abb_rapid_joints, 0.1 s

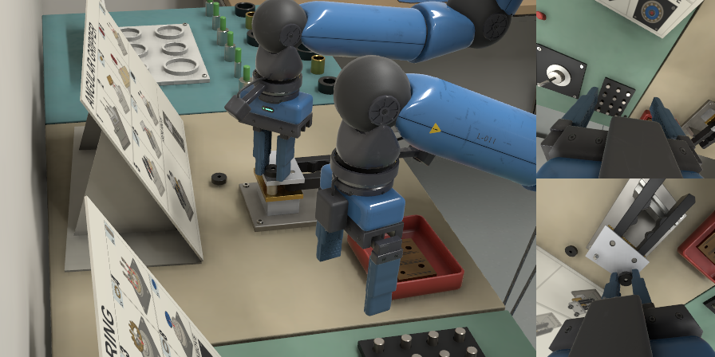R joints -10 18 83 0 -100 139, 541 -137 92, 0 0 -100, -77 64 0, 24. L joints 0 18 95 0 -114 14, 534 217 162, 0 0 -100, 24 -97 0, 94. Torso joints 803. Base. Camera 819 961 770, -20 -83 -52, -98 22 4
T_ROB_R: MoveAbsJ [-9.7,18.1,82.5,0.0,-100.4,139.4], vmax, fine, tool0;
T_ROB_R: g_MoveTo 24.1;
T_ROB_L: MoveAbsJ [0.2,18.1,95.3,0.2,-113.6,13.8], vmax, fine, tool0;
T_ROB_L: g_MoveTo 94.0;
Set_torso [802.6];
Set_base [0.0,0.0,0.0];

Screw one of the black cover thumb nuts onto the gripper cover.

T_ROB_R: MoveAbsJ [-9.6,17.9,82.8,0.0,-100.5,164.9], vmax, fine, tool0;
T_ROB_R: g_MoveTo 39.1;
T_ROB_L: MoveAbsJ [0.2,18.1,95.4,0.2,-113.6,13.8], vmax, fine, tool0;
Set_base [-0.2,0.0,0.0];
